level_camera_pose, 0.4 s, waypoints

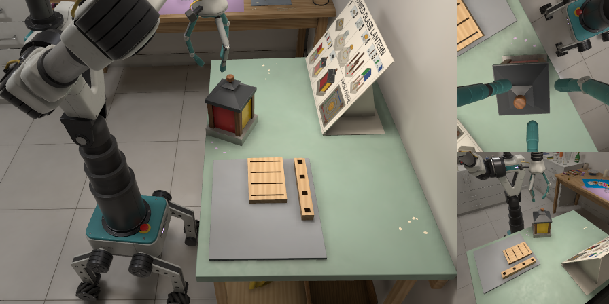R -61 591 901, 1 100 1, -51 0 86, 60, tips 0 -36 199, 32 19 199, -32 18 200. Base. Camera 1705, -3 72 69, 100 4 0
R485648475501600501449500586060t500500500i500500500m500500500 B500500500

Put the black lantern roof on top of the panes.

R478646472501600500450500587060
